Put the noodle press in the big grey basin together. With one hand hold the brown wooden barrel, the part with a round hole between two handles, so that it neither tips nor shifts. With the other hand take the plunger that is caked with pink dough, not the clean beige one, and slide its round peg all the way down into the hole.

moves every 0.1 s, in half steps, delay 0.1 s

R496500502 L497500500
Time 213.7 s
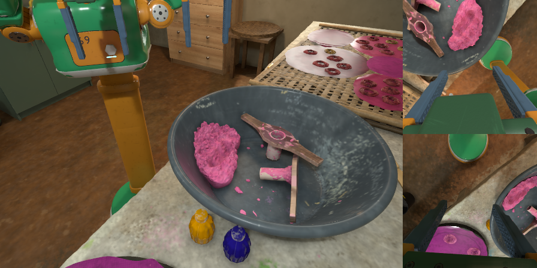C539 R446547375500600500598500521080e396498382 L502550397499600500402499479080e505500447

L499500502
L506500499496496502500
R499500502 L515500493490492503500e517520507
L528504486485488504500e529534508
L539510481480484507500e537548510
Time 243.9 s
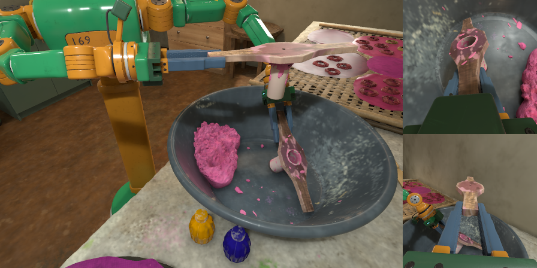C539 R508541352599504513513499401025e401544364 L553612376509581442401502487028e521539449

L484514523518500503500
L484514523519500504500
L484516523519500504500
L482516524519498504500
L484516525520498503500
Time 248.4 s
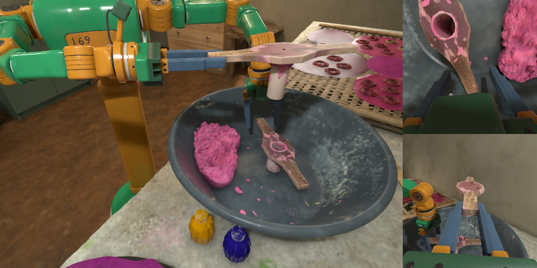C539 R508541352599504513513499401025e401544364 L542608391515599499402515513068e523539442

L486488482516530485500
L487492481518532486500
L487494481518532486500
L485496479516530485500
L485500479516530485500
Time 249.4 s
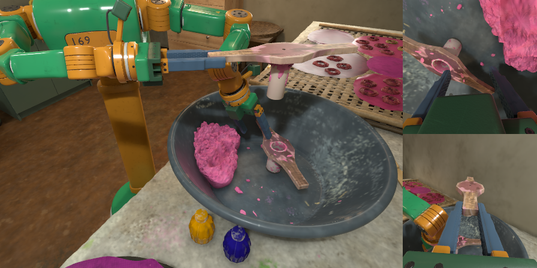C539 R508542352599504513513499401025e401544364 L535607379546588513432526568068e522545422

L484516478519530484500
L484516478518530486500
L487518481518528486500
L490518480517528483500
L496520482519528481500
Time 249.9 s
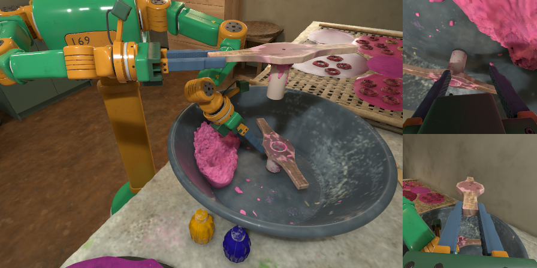C539 R508541352599504513513499401025e401544364 L532611373562578513456520588068e517550411

L502522487520528483500
L510522490521526481500
L518524493520524480500
L528524498520522480500
L535522503520520480500
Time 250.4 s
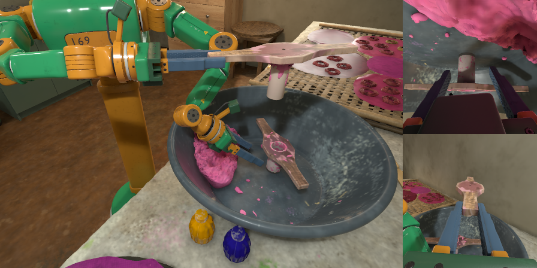C539 R508541352599504513513499401025e401544364 L534617369576564511478509597068e511555403

L532518504517516483500
L524514505511510488500
L514506505505506494500
hold
hold
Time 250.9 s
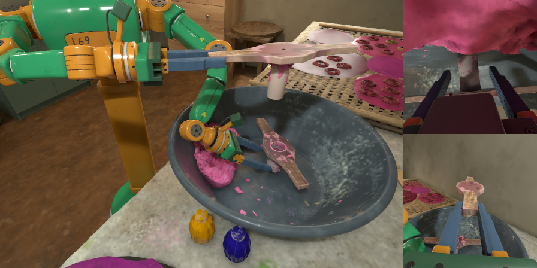C539 R508541352599504513513499401025e401544364 L542622370585552509491498600068e509559402

hold
hold
hold
L499498502
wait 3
L506500502499500502500
L516504502496500502500
L528508503496502502500
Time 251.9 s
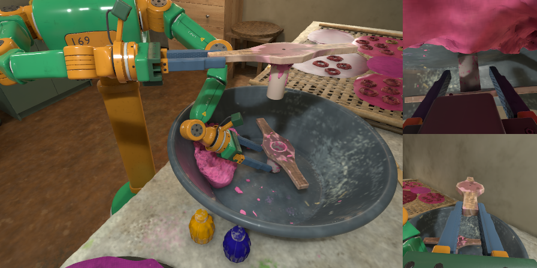C539 R508541352599504513513499401025e401544364 L543622369585552509491498600068e509559402

L532512504496502502500
L532514504
L531516505
L524514505499500502500
L515510503
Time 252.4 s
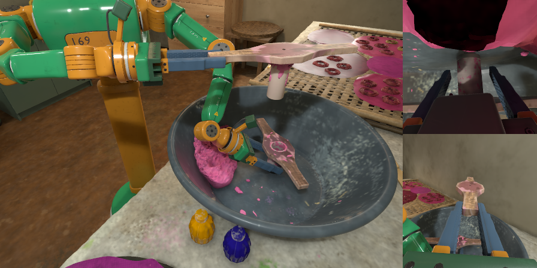C539 R508541352599504513513499401025e401544364 L551625370584554507491501600068e510560404

L506502502
hold
L499498502
L499498502498500499460
L498498503498500499460
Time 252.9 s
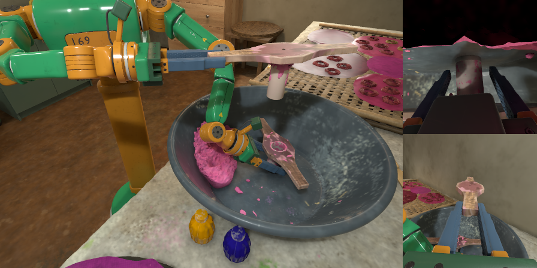C539 R508541352599504513513499401025e401544364 L553627370583555507491501600068e510560405

L498498503500500500460
L497498500500500500490
L497498500500500500490
L498498503500500500490
L498498503
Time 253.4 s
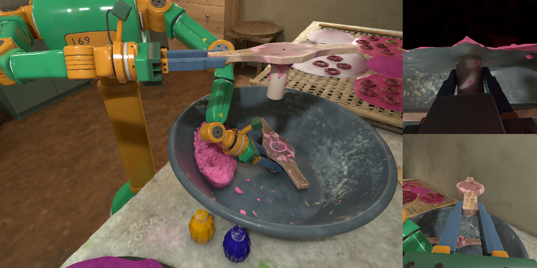C539 R508541352599504513513499401025e401544364 L553627370583555507491501600043e510560405

hold
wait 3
L497492500
L497484500500502500500
L494474501500506500500
L493468500500512497500
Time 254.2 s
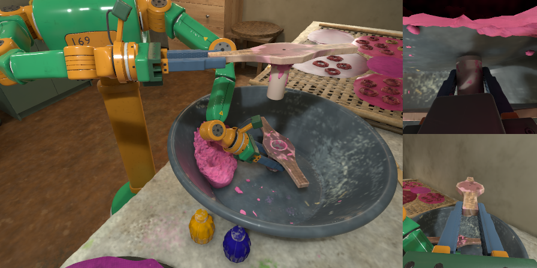C539 R508542352599504513513499401025e401544364 L553625370583555506493501600043e511560405

L490464497500522497500
L485462497501530498500
L482464497500534500500e527466537
L482470494500536500500
L480474493501536498500
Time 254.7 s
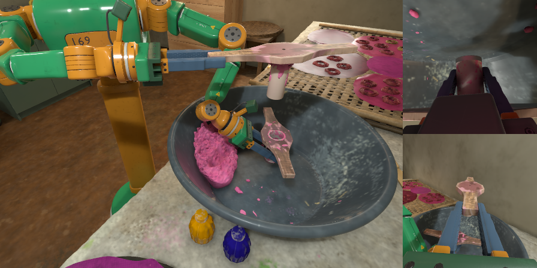C539 R508541352599504513513499401025e401544364 L550616369582555485517502599043e518553413

L479476495501536498500
L478478494498538499500
L476480495498538499500
R494496505 L475480494498536499500
R491496506500498497500 L472480494500536500500
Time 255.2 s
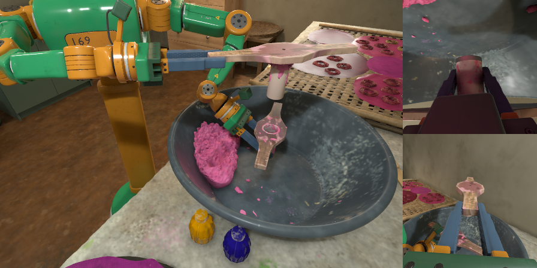C539 R508541352599504513513499401025e401544364 L545611367573554458549501587043e522548425

R486498509500494497500 L471478496500538500500
R483498513500490500500 L471478496498538499500
R480498517500488500500 L467478498498536499500
R477498518500488497500 L466478500500536500500
R473502520500486497500 L464480501500538500500
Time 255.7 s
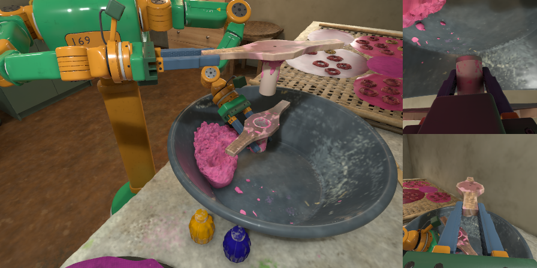C539 R505541355598505520520499402025e400545363 L537606366555554437575501566043e523544440

R470506520498484499500 L462480505498538499500
R469510522500484500500 L461482509498538499500
R472512522501484498500 L462482512499538502500
R472516522500484497500 L461482513499538502500e479488552
R472520522500484497500 L459482515500536500500
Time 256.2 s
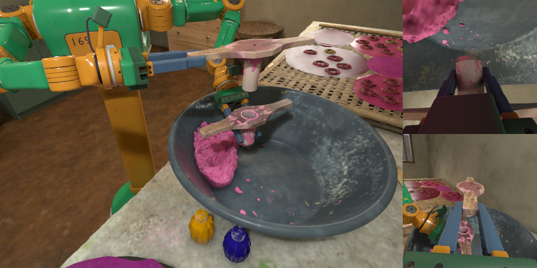C539 R498544360594504534535499406025e397548362 L527601368530554422593501537043e520539454

R473522520500486500500 L459482519498536499500
R474522518500486500500 L459482519500536500500
R475522517500488500500 L462482522500534500500
R481520513500490497500 L466478520500530500500
R487514511500494497500 L475478514500522500500
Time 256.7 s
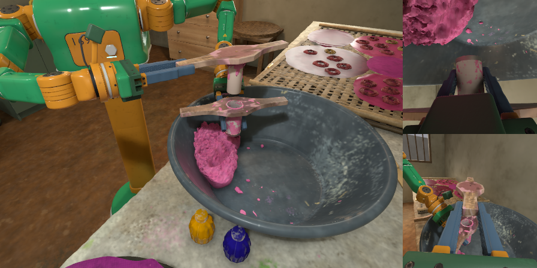C539 R492550364589505546546499411025e395552363 L517597373505554416600500506043e514535465

R492508507500496500500 L484480508500514500500
L493486502
hold
hold
hold
hold
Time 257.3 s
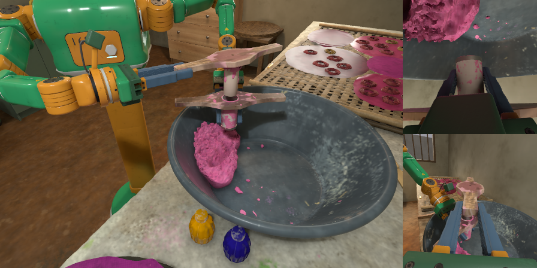C539 R491552365588505548548499412025e395553363 L515594374497554416600501497043e512532467

R499502504
R498506506
R498510506
R496510505
R498510503
R498510503
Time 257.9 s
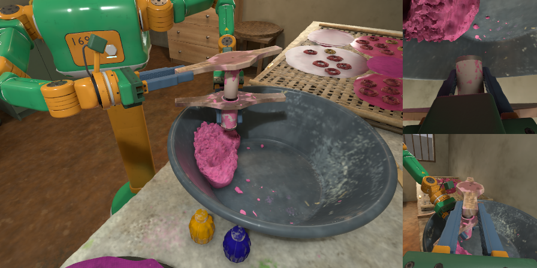C539 R492554366588505548548499412025e395554363 L515594374497554416600501497043e512532467

R498510503
R496510502500500500500
R496508502
R496504502
hold
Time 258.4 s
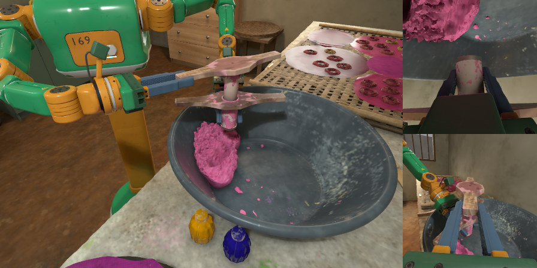C539 R492557366587505548548499412025e396555364 L515594374497554416600501497043e512532467

hold
R496506502
R496514502
R497524500
R497530500
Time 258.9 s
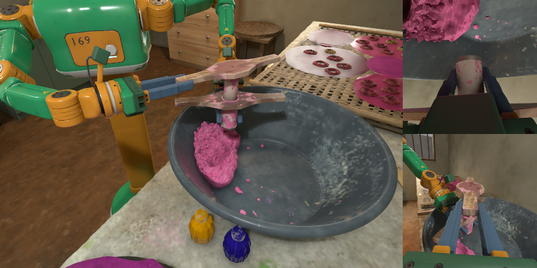C539 R492560366587505548548499412025e396556364 L515594374497554416600501497043e512532467

R499534502
R496536502
R496534502
R496534502
R497530500500500497500
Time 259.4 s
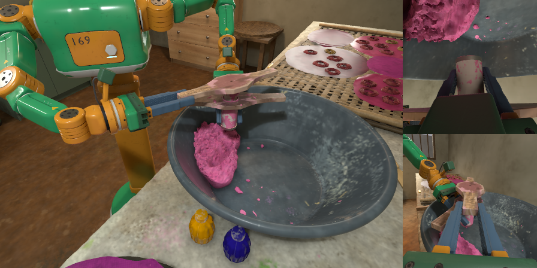C539 R492569366587505548549499413025e398560367 L515594374497554416600501497043e512532467

R497526500
R497520500
R496516502
R496510502
R496508502
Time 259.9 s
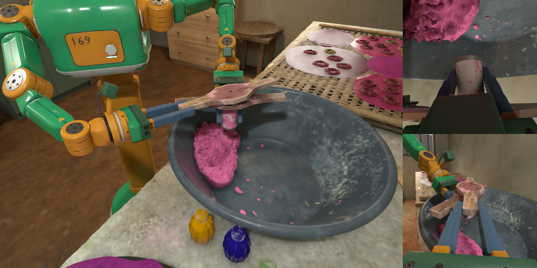C539 R492575365587505548549498413025e401562369 L515594374497554416600501497043e512532467

hold
hold
hold
R498500503
R498502503
hold
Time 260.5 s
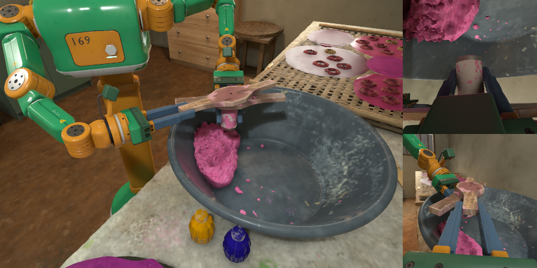C539 R492576365587505549549498413025e402562369 L515594374497554416600501497043e512532467

L496498502
hold
hold
R496500502499502502515
hold
hold
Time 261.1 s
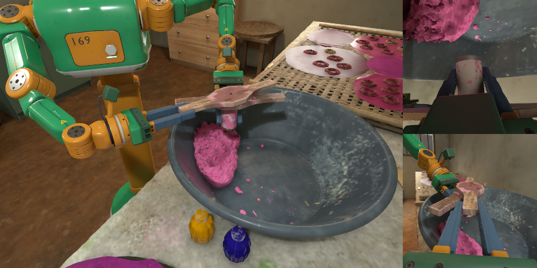C539 R492577365587505548548499412029e402562369 L515594374497554416600500497043e512532467

hold
R494498501
R482496494
R463492486
R444488474
